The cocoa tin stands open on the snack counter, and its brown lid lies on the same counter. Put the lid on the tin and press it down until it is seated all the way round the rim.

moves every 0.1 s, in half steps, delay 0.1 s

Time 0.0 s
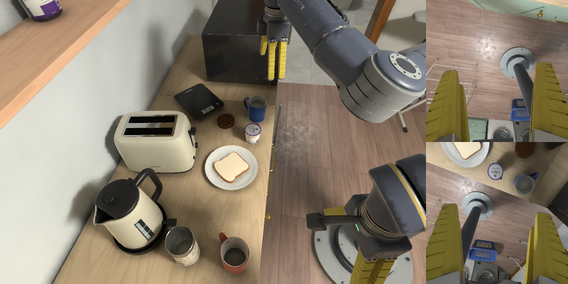C551 R534612414500600500496500600110e567575338 L556635286500600500496500600110e621587231

hold
R494508504499496502500
R483518511497490503500
R469534518493482506500
R458546525491472512500
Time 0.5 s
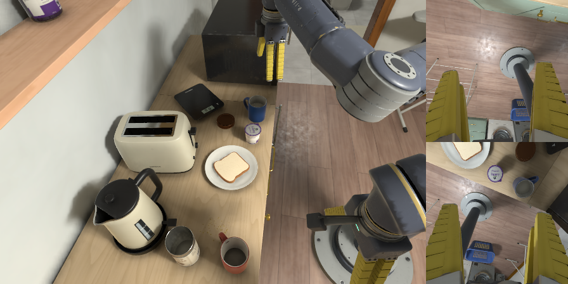C551 R531614416499600499491501600110e566575339 L556635286500600500496500600110e621587231

R453554527491466513500
R453558527491464513500
R453560527489464513500
R454562525488464515500
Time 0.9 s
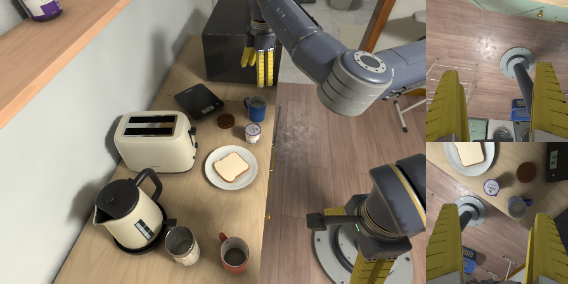C551 R522626421492599490467507594110e560579347 L556635286500600500496500600110e621587231

R454562525490466515500
R456564524490466515500
R459564523490464515500
R461564523490464515500
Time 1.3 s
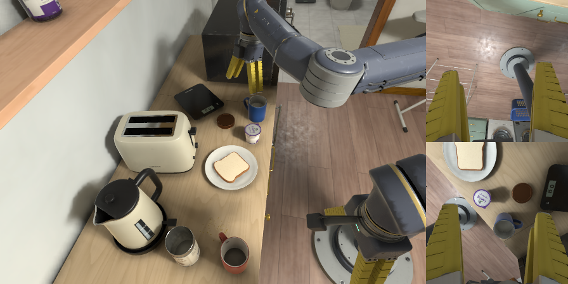C551 R513639426486597479443510582110e553583357 L556635286500600500496500600110e621587231

R462566522490464515500
R462568522491466513500e476518562
R463570522491466513500
R466568521490464515500
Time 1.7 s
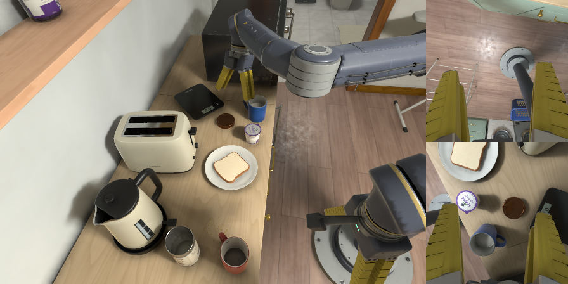C551 R504653431484593467423509564110e548587370 L556635286500600500496500600110e621587231

R471570521488464515500
R473572520489466513500
R478574519491466513500
R480572518491466513500
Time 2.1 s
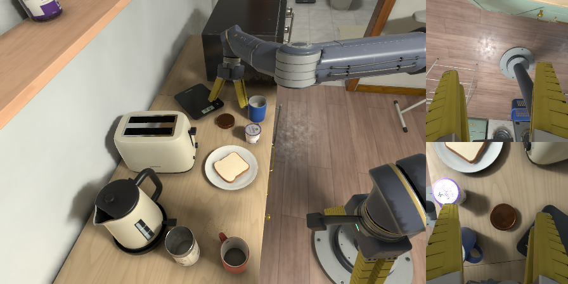C551 R498668435486589456409506541110e544593385 L556635286500600500496500600110e621587231

R487564516491472512500
R493548512495480509500
R498528506498490506500
hold
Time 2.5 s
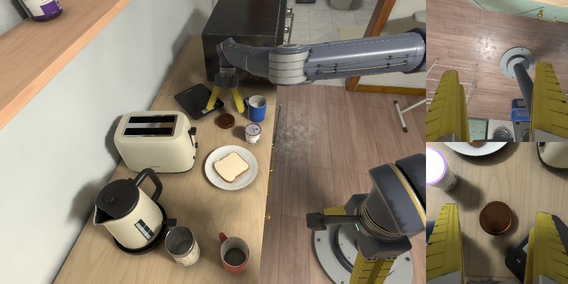C551 R496680438489585448403501523110e542600397 L556635286500600500496500600110e621587231

hold
R500500500
R500500500500500500490
R499510497
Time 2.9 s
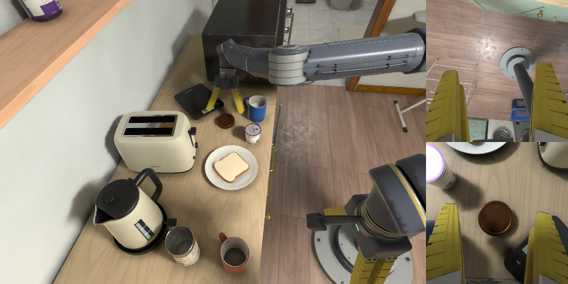C551 R496681438489585448403500522110e542601398 L556635286500600500496500600110e621587231

R498522495
R497540490
R497552486
R499552487
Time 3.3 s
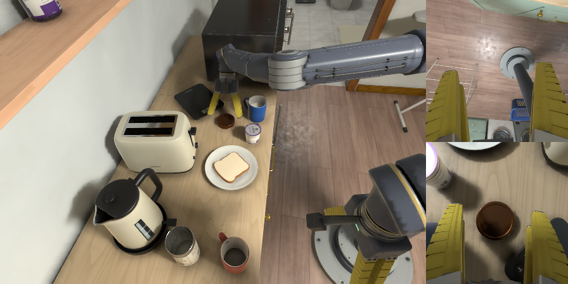C551 R495687437489585448403501522100e542605398 L556635286500600500496500600110e621587231

R497538490
R500522496
hold
hold
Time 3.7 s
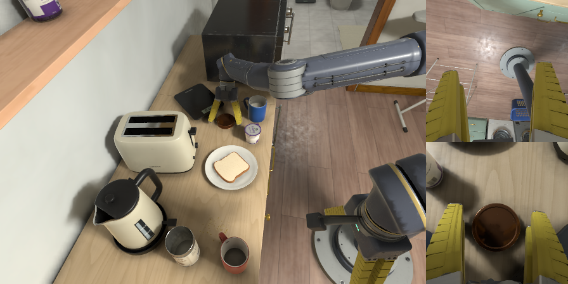C551 R495694435489585448403501522100e543612397 L556635286500600500496500600110e621587231

R500498500500500500460
R500500500500500500460
R500500500500500500460
hold
R500500500500500500460
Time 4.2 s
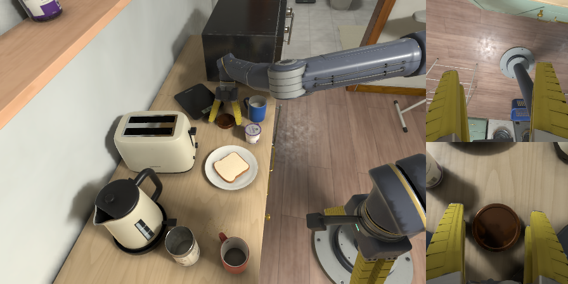C551 R495694435489585448403501522094e543612397 L556635286500600500496500600110e621587231

R500500500500500500460
R500500500500500500490
R500500500500500500490
R500500500500500500490
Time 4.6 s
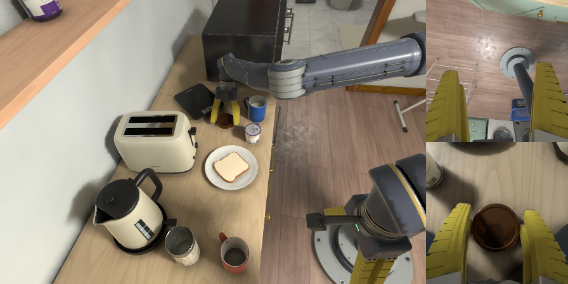C551 R495694435488585448403500522081e543612397 L556635286500600500496500600110e621587231

hold
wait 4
R501486498
R502466494
R502440484500502500500
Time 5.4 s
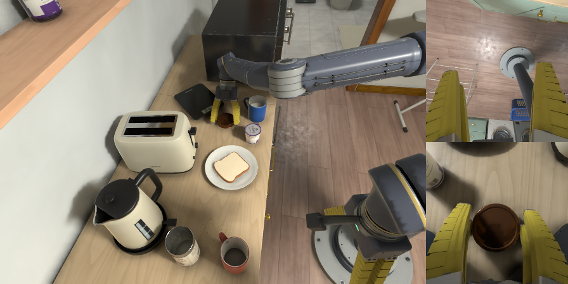C551 R495692435488585448403500522081e543611396 L556635286500600500496500600110e621587231

R502422473500504500500
R501412458501506498500
R502412445501506498500
R501416432498506499500
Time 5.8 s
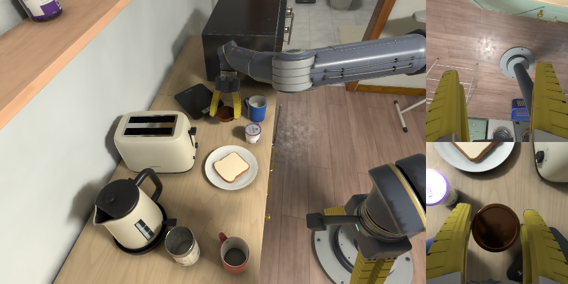C551 R495675428486585449404500526081e543599388 L556635286500600500496500600110e621587231

R500422423498506499500
R498430416498506499500e525446424
R496438411501506498500e528454421
R493446407501506498500
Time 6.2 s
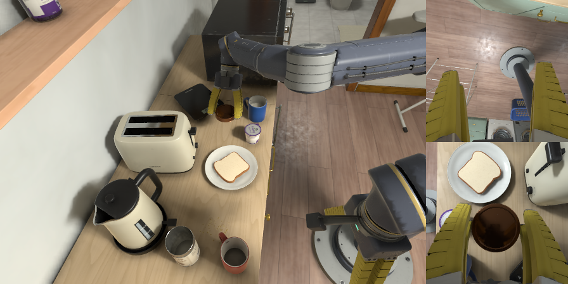C551 R495659412483585450405500531081e547587373 L556635286500600500496500600110e621587232

R491452402498506499500
R490458399498506499500
R488464399500506500500
R486470398500506500500
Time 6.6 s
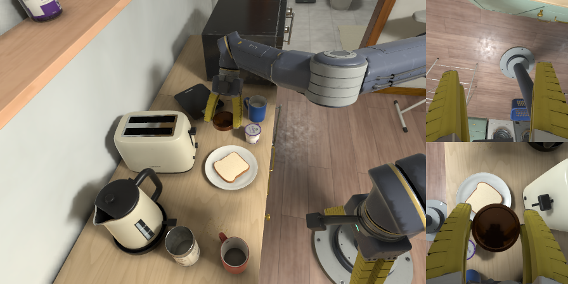C551 R493650391481585451407500536081e554582355 L556635286500600500496500600110e621587231

R483474395498506499500
R480478396498506499500
R478484395499506502500
R475490394499506502500
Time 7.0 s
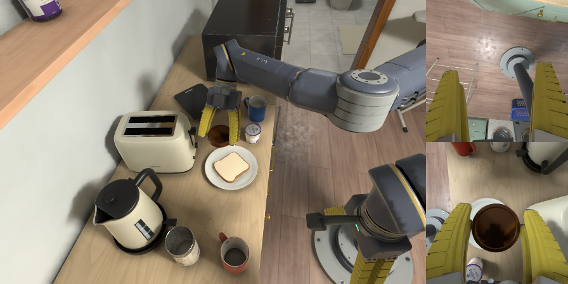C551 R490644369480585452408501540081e563584340 L556635286500600500496500600110e621587231

R472492395499508502500e533526455
R469496396497508501500
R468500395497506503500
R465506396494506504500
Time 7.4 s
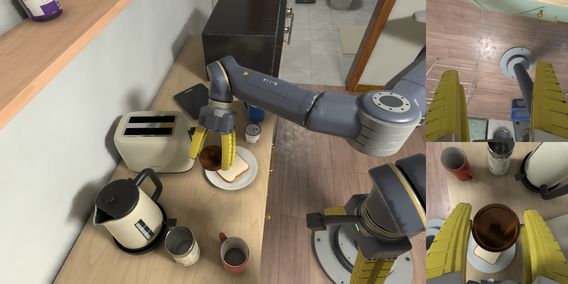C551 R484643347477585453410501544081e570590330 L556635286500600500496500600110e621587231

R462508399489508506500
R459512401486508508500
R455516401487508510500
R451520406487508510500
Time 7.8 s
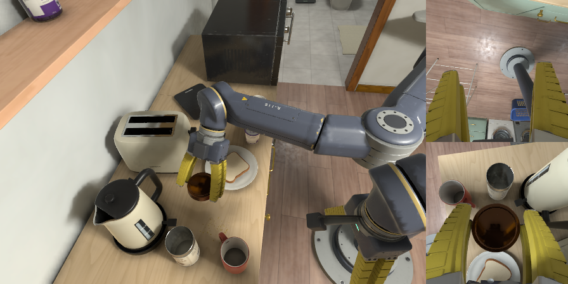C551 R475645325472581448413501549081e573598326 L556635286500600500496500600110e621587231

R449524410488508508500e493524508
R450524419488506508500e488518515
R455524429488506508500
R464520450491504507500
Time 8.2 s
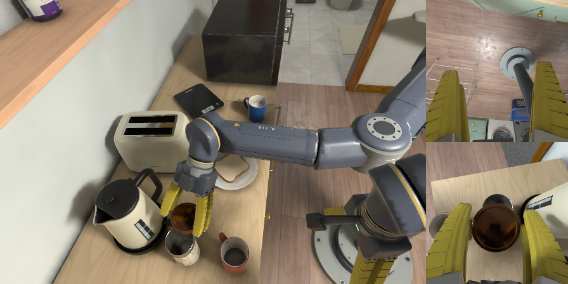C551 R465650306466575444415500552081e572603328 L556635286500600500496500600110e621587231

R473512470494504504500
R485506488
hold
hold
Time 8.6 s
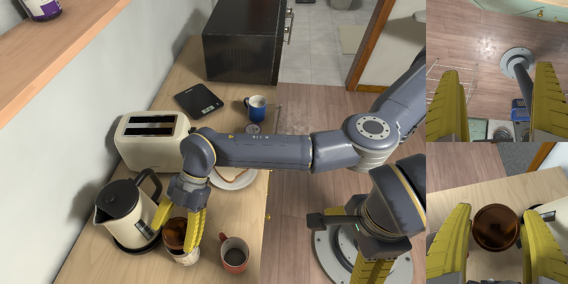C551 R461652300463572442416501554081e569606331 L556635286500600500496500600110e621587231

hold
hold
hold
R498524499
R498548499498500499500
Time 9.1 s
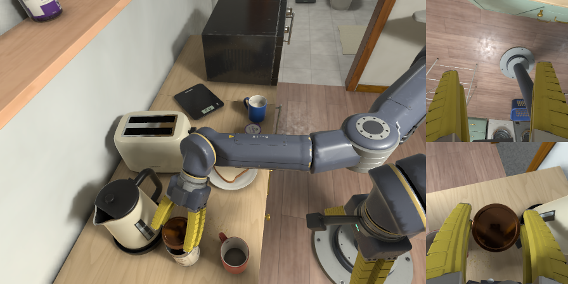C551 R461652300463572442416500554081e569606331 L556635286500600500496500600110e621587231

R498548499
R496526499
R498510495503500499500
R497506492
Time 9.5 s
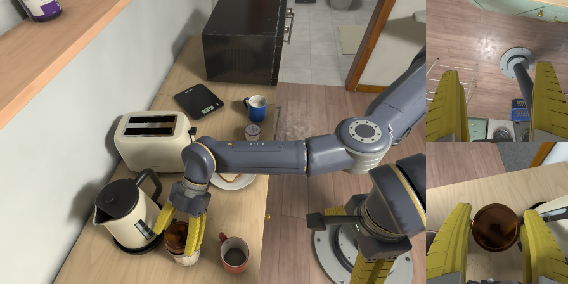C551 R460661300463572441416501554081e568610333 L556635286500600500496500600110e621587231

R496504494505500498500
R496504494508500495500
R496504494512500492500
R496504494514500491500
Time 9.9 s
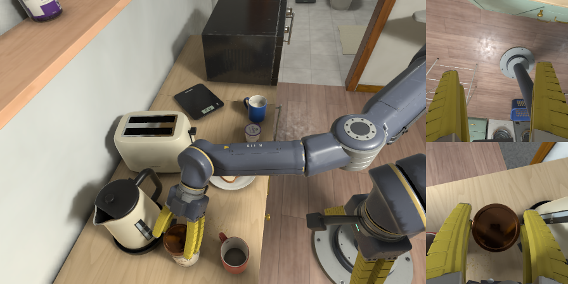C551 R459662299465576445416501554081e566610335 L556635286500600500496500600110e621587231

R498506495514500491500
R497508497512500492500
R497510497509500493500
R499510497508500497500
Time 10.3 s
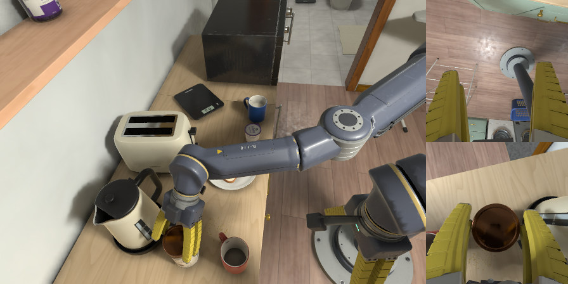C551 R459663298470583453416501555081e562609341 L556635286500600500496500600110e621587231

hold
R500502500501500498500
R500500500
hold
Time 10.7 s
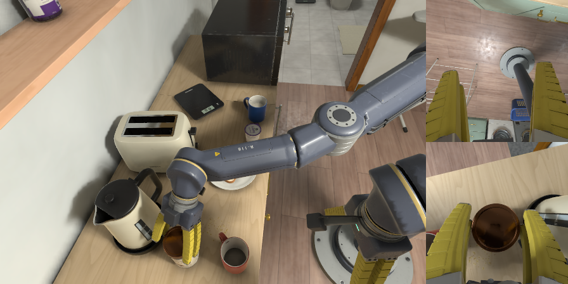C551 R459664298472585455416501555081e559609345 L556635286500600500496500600110e621587231

R500502500
R499512502
R499522502
R500526500
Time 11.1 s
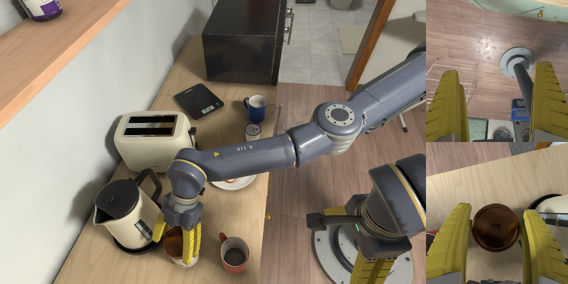C551 R459666298472585455416501555081e559610345 L556635286500600500496500600110e621587231

R500532500
R500536500
R500534500
R500514500500500500500
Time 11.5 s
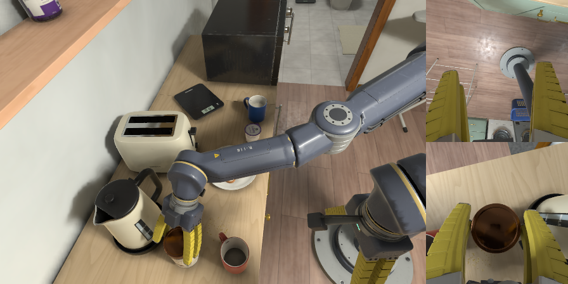C551 R459667298472585455416501555082e558610347 L556634286500600500496500600110e621587231

R500498500
R500490500
R500486500
R500488500
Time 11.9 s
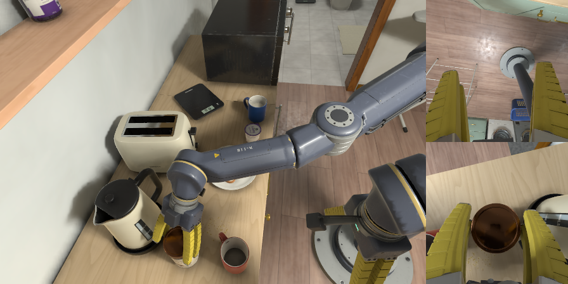C551 R459666298472585455416501555081e559610345 L556635286500600500496500600110e621587231

hold
hold
hold
R500508500500500500507
R500516500500500500516
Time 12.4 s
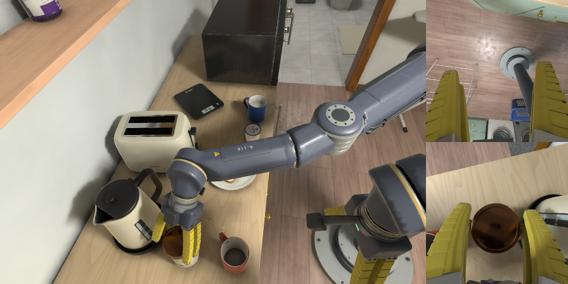C551 R459665298472585455416501555081e559609345 L556635286500600500496500600110e621587231

R500514500
hold
hold
hold
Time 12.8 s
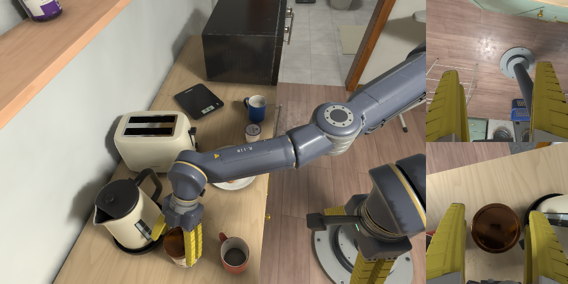C551 R459667298472585455416501555100e559611346 L556635286500600500496500600110e621587231

hold
R500498500
R500490500
R502480501
R502468501
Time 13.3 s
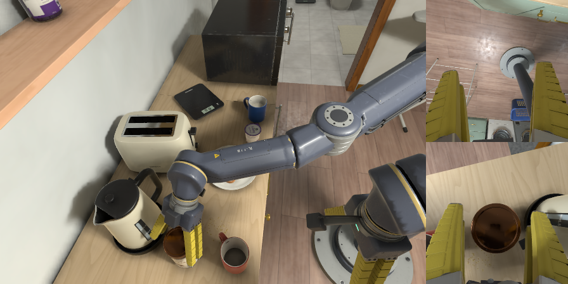C551 R459666298472585455416501555100e559610345 L556635286500600500496500600110e621587231

R501462503
R501466503
R502476501
R500488500
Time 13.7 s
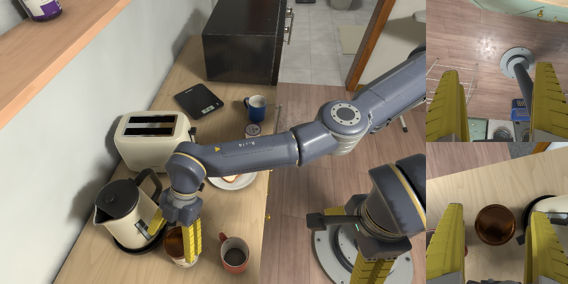C551 R459659298472585455416501555100e560607343 L556635286500600500496500600110e621587231

hold
hold
R500500500500500500460
R500500500500500500460
R500500500500500500460
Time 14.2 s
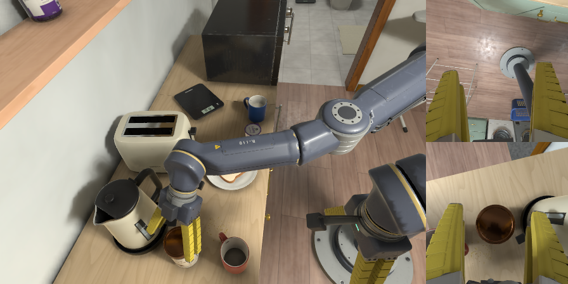C551 R459658298472585455416501555100e560606343 L556635286500600500496500600110e621587231

hold
R500500500500500500460
R500500500500500500460
R500500500500500500460
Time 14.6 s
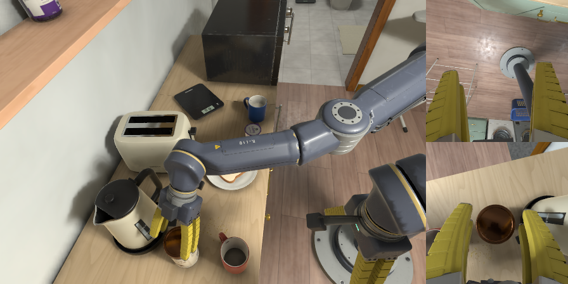C551 R459658298472585455416501555065e560606343 L556635286500600500496500600110e621587231

R500500500500500500464
hold
hold
hold
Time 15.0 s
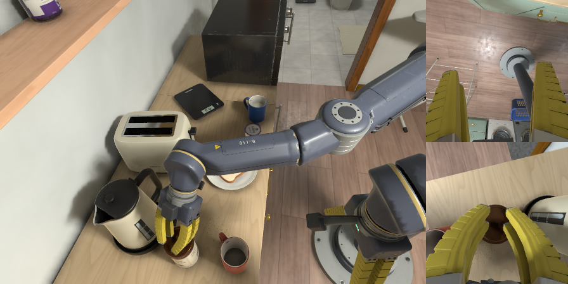C551 R459658298472585455416501555024e560606343 L556635286500600500496500600110e621587231

hold
R500516500
R500534500
R500544500
R500542500
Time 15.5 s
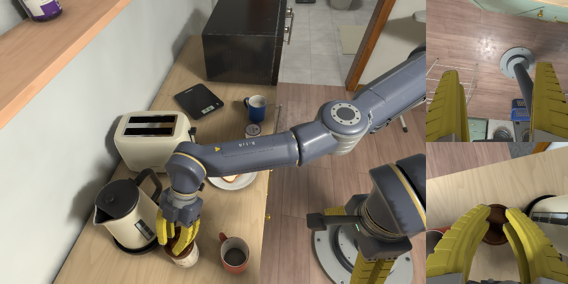C551 R459661298472585455416501555024e560608343 L556635286500600500496500600110e621587231

R500558500
R500572500
R502576501
R501578503
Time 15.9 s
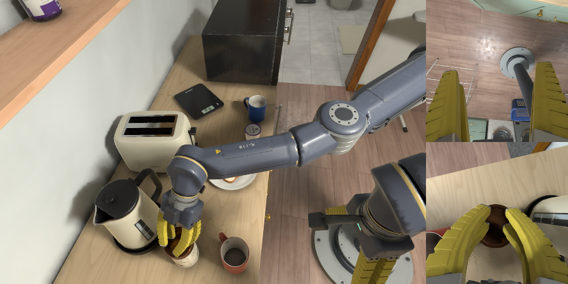C551 R459662298471584455416500555023e559609345 L556634286500600500496500600110e621587231

R503576503501500498497
hold
hold
R502574505499500497505
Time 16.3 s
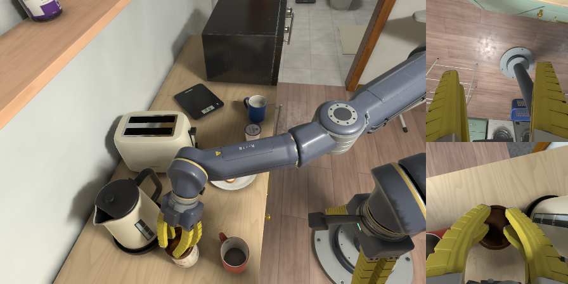C551 R459663297470585456416499555023e559609345 L556634286500600500496500600110e621587231

hold
hold
R504572506
hold
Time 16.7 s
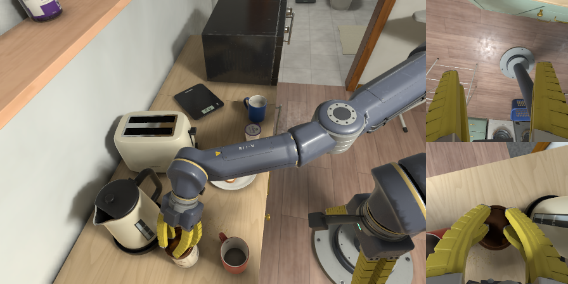C551 R459663297471585456416499555023e559609345 L556634286500600500496500600110e621587231

hold
R504558506
R502540505
R502510505
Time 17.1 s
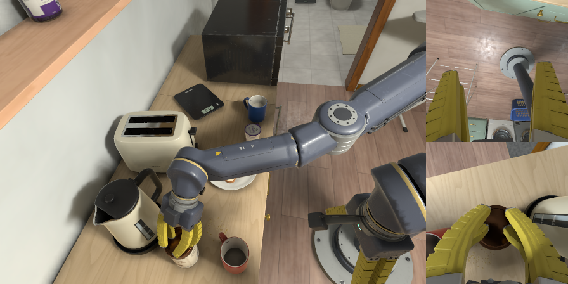C551 R459663298471585456416500555023e559609344 L556634286500600500496500600110e621587231

R502478505
R508448514
R515420523500500500540
R524424537501500498540
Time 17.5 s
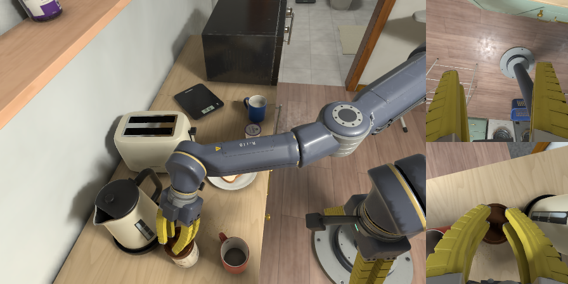C551 R459658299471585455416501555023e561606341 L555635286500600500496500600110e621587231

R531446548501500498540
R528464543500500500540
R521476528500498500540
R509488514501498498540
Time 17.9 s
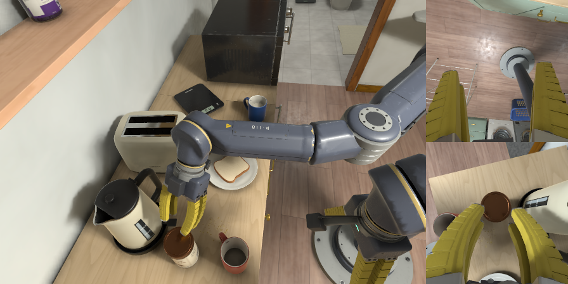C551 R465645308471584455416501555050e568601332 L556635286500600500496500600110e621587231

R502496505503500499537
hold
hold
hold
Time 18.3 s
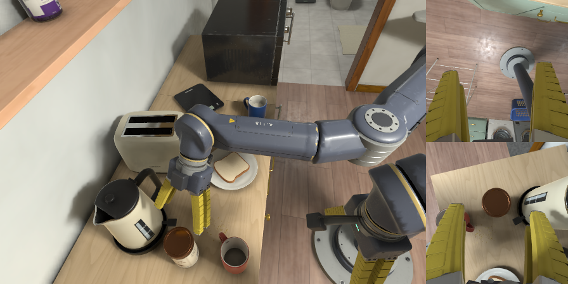C551 R466644309472585455416500554101e569600331 L556635286500600500496500600110e621587231

hold
hold
hold
hold
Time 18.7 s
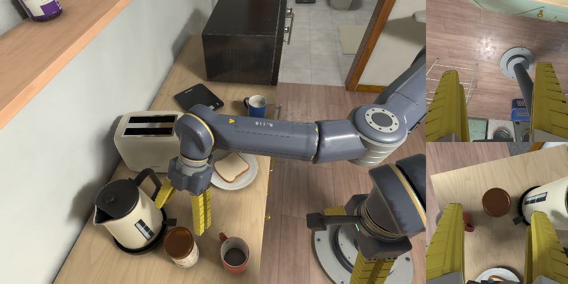C551 R466644309472585455416500554101e569600331 L556635286500600500496500600110e621587231

hold
hold
hold
hold
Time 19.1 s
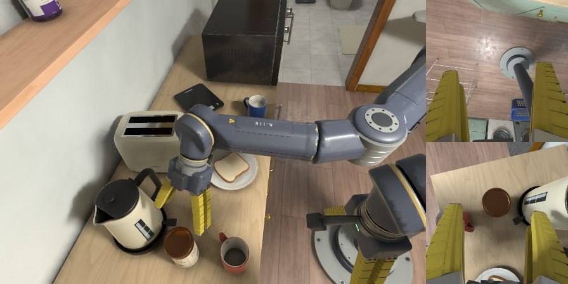C551 R466644309472585455416500554101e569600331 L556635286500600500496500600110e621587231

done
